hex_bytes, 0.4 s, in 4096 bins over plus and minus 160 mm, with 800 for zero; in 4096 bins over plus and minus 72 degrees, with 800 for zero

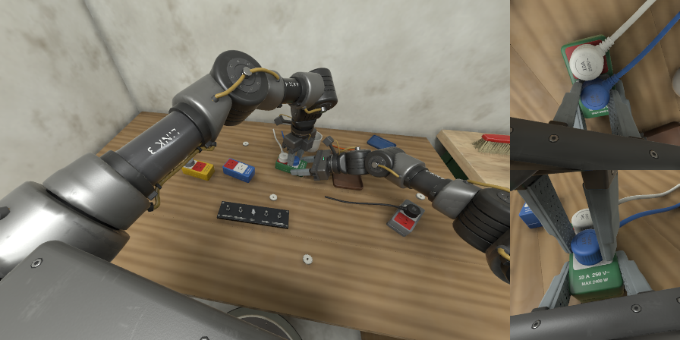R 156 523 498, -80 48 36, 41 0 91, 55. L 145 491 503, 0 100 1, 77 0 64, 35. Base. Head 19 47. Camera 544, 0 74 68, 100 0 0

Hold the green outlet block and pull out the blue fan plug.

82E8017D98008008009847FA7FE688800800800C49800800800800800
